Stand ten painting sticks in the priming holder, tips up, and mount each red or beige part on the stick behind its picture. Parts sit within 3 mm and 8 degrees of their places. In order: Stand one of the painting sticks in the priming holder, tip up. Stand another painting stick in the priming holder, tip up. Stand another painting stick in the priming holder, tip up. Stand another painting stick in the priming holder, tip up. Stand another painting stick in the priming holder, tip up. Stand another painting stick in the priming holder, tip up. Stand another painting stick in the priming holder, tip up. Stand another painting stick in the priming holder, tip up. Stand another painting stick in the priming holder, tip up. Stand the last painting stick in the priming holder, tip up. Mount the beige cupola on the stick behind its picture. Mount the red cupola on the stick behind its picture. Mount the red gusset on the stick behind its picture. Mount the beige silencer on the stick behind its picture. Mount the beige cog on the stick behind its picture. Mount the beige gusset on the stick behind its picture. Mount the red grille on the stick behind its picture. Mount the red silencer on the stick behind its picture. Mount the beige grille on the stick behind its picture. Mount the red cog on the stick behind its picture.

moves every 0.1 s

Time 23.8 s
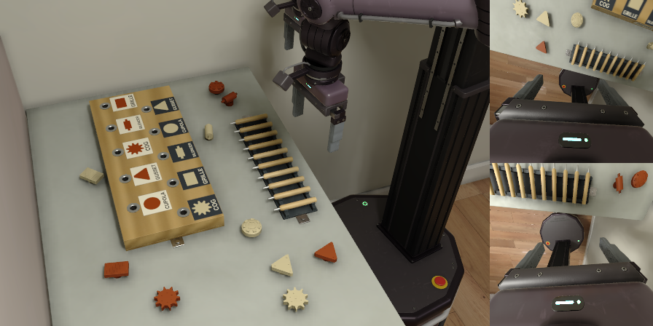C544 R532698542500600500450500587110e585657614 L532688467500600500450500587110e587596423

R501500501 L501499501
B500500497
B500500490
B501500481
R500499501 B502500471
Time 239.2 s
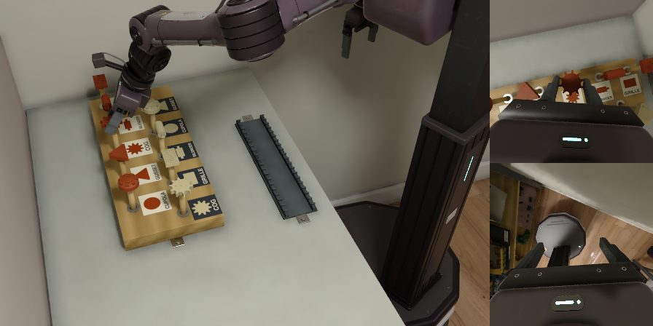C544 R578733610500600500570500571110e661692578 L422717505450586498497500600047e502624455

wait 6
L502498499
hold
hold
hold
L502501500500501500500
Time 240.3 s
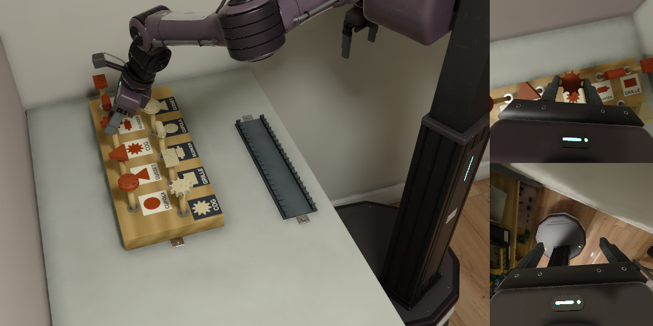C544 R578733610500600500570500571110e661692578 L422717505450586499497500600047e502624455

L502503500500501499500
L502504500
L502503500
L502502500
L502502500
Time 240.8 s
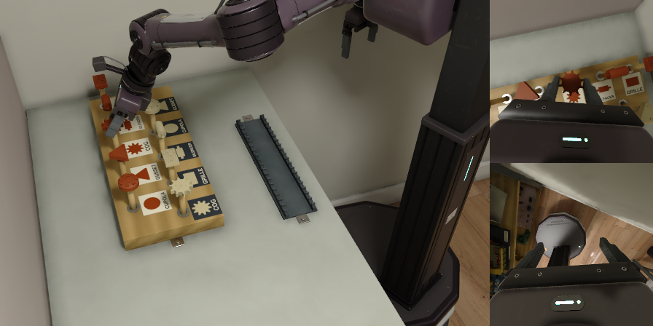C544 R578733610500600500570500571110e661692578 L422719505450587499498500600047e501624455

hold
L501500500
hold
hold
L502504500
L502508500
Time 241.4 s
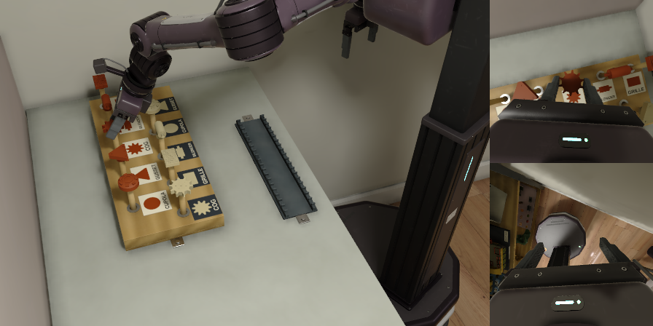C544 R578733610500600500570500571110e661692578 L422721505450587499498500600047e501624455

L501510500
L502513499
L502517499
L502521498
hold
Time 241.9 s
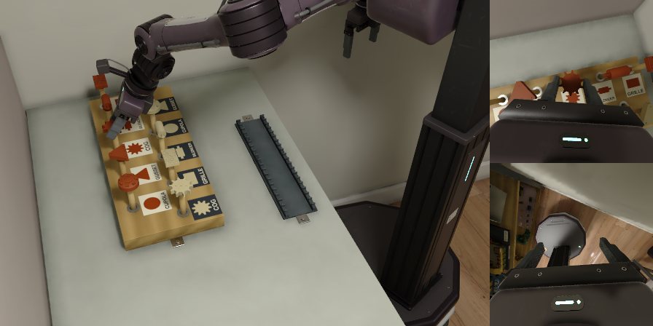C544 R579733611500600500570500571110e661692579 L422721505447585499497499600047e500624456

L502522498
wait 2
L502511498
L502503498499501496522
L500501499
L501500499
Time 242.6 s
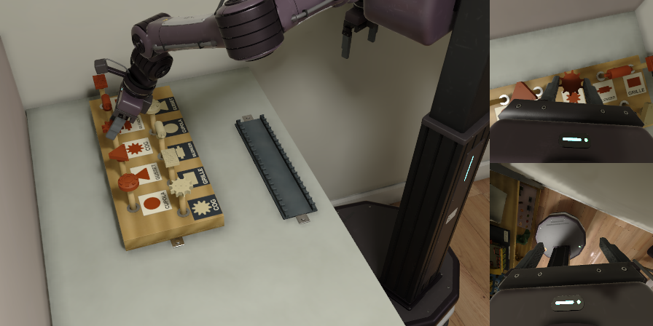C544 R578733611500600500570500571110e661692579 L422721505449586499498500600047e501624456

hold
hold
hold
L502497501
L503489501
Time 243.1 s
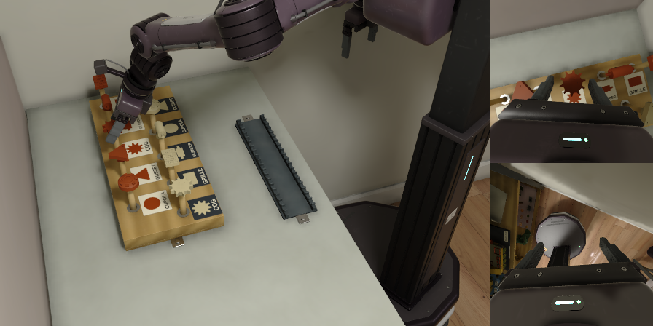C544 R578733610500600500570500571110e661692578 L423721505450587499498500600069e501624456

L507480501
L521474506e512499488
L535473511
L544477515
L548482516
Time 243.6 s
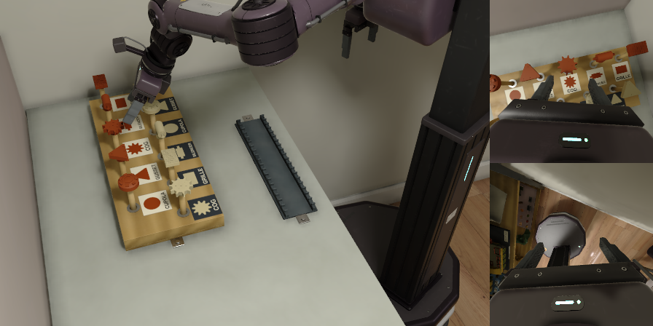C544 R578733610500600500570500571110e661692578 L436709509450586499498500600069e508623450

L548486517
L547489517
L537493513
L525495509
L514497505
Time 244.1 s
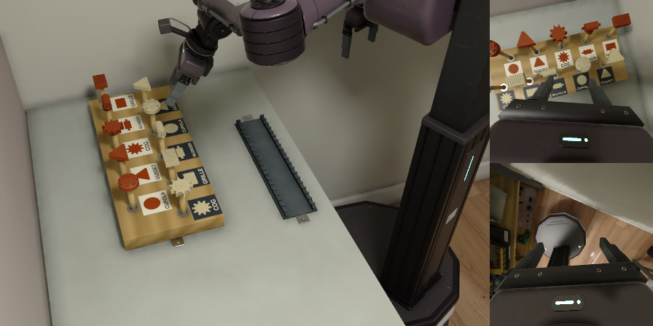C544 R578733610500600500570500571110e661692579 L457703517450586499498500600069e509622449

hold
hold
hold
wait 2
L502500500
hold
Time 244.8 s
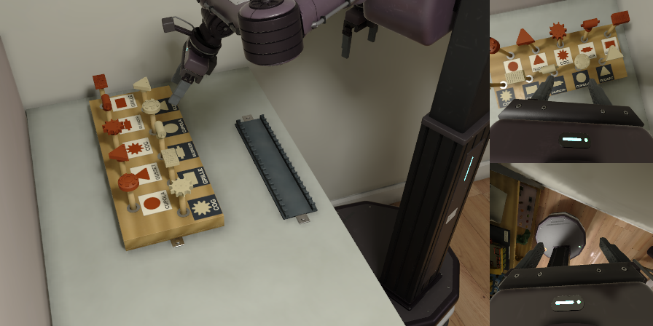C544 R578733611500600500570500571110e661692579 L458703517450587499498500600069e509622449

L501500501
hold
hold
hold
hold
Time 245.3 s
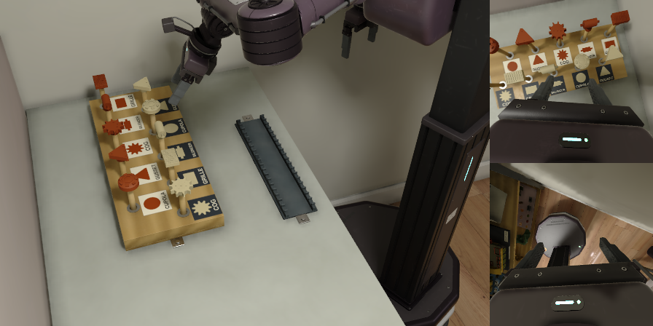C544 R578733610500600500570500571110e661692579 L458704518450587499498500600069e509622449

hold
hold
hold
hold
hold
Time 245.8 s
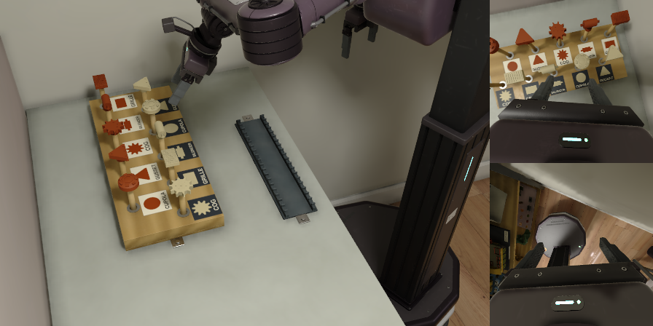C544 R578733610500600500570500571110e661692579 L458704518450587499498500600069e509622449

done
